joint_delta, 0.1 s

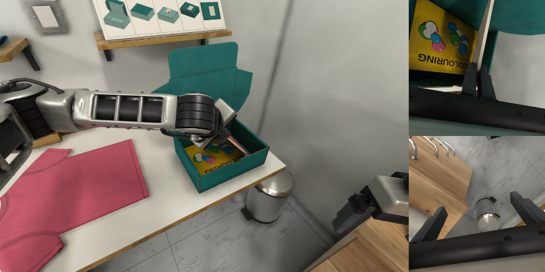R joints 67 70 -63 134 -92 99 -118, 312 -255 928, 0 0 -100, 0 100 0, 110. L joints 83 33 -89 116 -142 78 138, 511 54 957, 72 -14 -68, 49 -59 64, 5. Torso joints 376. Base. Head 12 40. Camera 123 18 1259, 75 16 -64, 21 -98 0

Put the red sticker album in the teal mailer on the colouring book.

L497503500504491498505499 B500500500 E501500
